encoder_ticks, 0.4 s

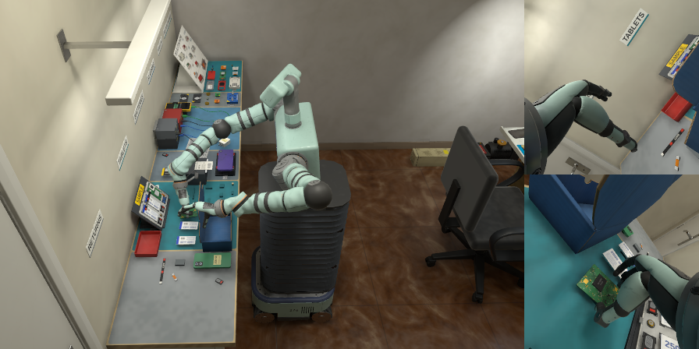R joints 79 11 -70 53 121 -66 -38, 505 117 22, 0 0 -100, -18 98 0, 38, tips 12 5 96, 13 74 97, 6 37 62. L joints 64 132 -73 141 4 -23 111, 424 396 274, 56 5 -83, -82 17 -55, 81, tips 13 10 103, 18 -89 104, 3 -89 105. Torso joints 245. Base. Camera 186 1482 1450, -1 -75 -66, -100 1 0
2945,2178,1247,2646,3423,1294,1614,38,12,5,96,13,74,97,6,37,62,2780,3548,1214,3649,2095,1783,3315,81,13,10,103,18,-89,104,3,-89,105,245,0,0,2048

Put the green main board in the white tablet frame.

2928,2169,1246,2634,3412,1304,1597,38,13,5,96,13,74,97,5,37,62,2780,3548,1214,3649,2095,1783,3315,81,13,10,103,18,-89,104,3,-89,105,245,0,0,2048
